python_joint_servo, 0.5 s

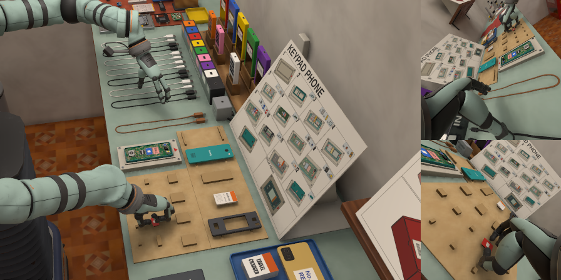R joints 114 103 -120 120 -132 37 -133, 520 -381 8, 2 0 -100, 100 7 2, 9, tips 15 24 90, 15 54 92, 5 36 62. L joints 85 48 -52 98 97 -79 32, 583 36 70, 0 0 -100, -57 82 0, 81, tips 13 10 103, 18 -89 104, 3 -90 105. Torso joints 127. Base. Camera 431 -1106 922, 21 71 -67, 97 -25 4
right.servo_j([1.997, 1.806, -2.095, 2.087, -2.299, 0.639, -2.327])
right.gripper.move(0.009)
right.move_thumb(0.015, 0.024, 0.090)
right.move_index(0.015, 0.054, 0.092)
right.move_middle(0.005, 0.036, 0.062)
left.servo_j([1.478, 0.831, -0.907, 1.708, 1.697, -1.371, 0.562])
left.gripper.move(0.081)
left.move_thumb(0.013, 0.010, 0.103)
left.move_index(0.018, -0.089, 0.104)
left.move_middle(0.003, -0.090, 0.105)
torso.move(0.127)
base.move(0.000, 0.000, 0.000)

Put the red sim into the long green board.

right.servo_j([1.996, 1.803, -2.095, 2.086, -2.301, 0.639, -2.323])
right.gripper.move(0.002)
right.move_thumb(0.015, 0.029, 0.090)
right.move_index(0.015, 0.048, 0.092)
